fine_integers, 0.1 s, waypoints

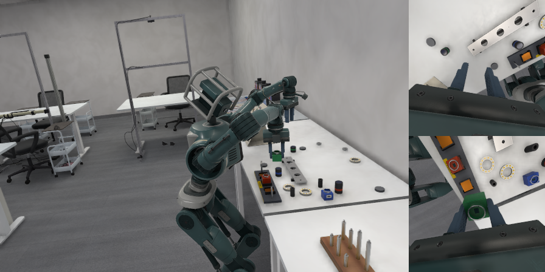R 335 -64 205, 1 1 -100, 99 11 1, 39. L 378 310 262, -1 0 -100, -50 -87 0, 35. Base. Camera 439 -1316 747, -31 89 -32, 95 29 -11
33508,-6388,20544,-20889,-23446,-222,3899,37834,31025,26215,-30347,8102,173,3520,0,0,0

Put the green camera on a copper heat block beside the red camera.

29302,1943,17227,-20542,-23753,-206,2904,37827,30976,26232,-30353,8180,200,3520,-1,-1,0
